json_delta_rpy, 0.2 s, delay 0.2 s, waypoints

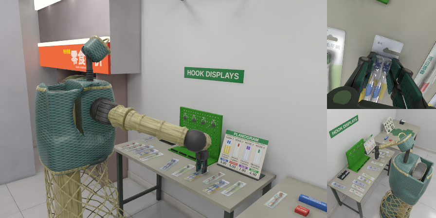R 690 -388 22, 0 -1 -100, 16 -99 1, 34. Base. Camera -499 -1481 798, 59 78 -21, 80 -60 2

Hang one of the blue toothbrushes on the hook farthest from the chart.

{"arm": {"position": {"x": 0.3, "y": 1.4, "z": 10.4}, "rotation": {"roll": 0.4, "pitch": -0.1, "yaw": 0.0}, "grip": 0.29}}
